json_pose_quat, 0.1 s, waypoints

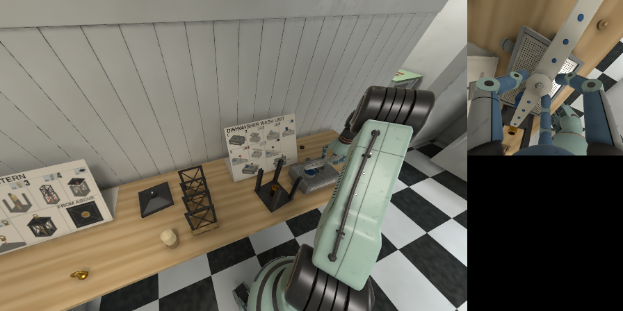R 262 -531 131, 5 -2 -100, -98 20 -5, 46, tips 0 -39 146, 23 14 145, -23 15 145. Base. Camera 42 169 724, 61 -35 -71, -50 -86 0
{"arm": {"position": [0.262, -0.531, 0.131], "rotation": [0.012, -0.633, 0.774, -0.024], "gripper": 0.046, "thumb": [0.000, -0.039, 0.146], "index": [0.023, 0.014, 0.145], "middle": [-0.023, 0.015, 0.145]}, "base": [0.000, 0.000, 0.000]}

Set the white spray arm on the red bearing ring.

{"arm": {"gripper": 0.066, "thumb": [0.000, -0.044, 0.147], "index": [0.033, 0.019, 0.146], "middle": [-0.034, 0.020, 0.146]}}
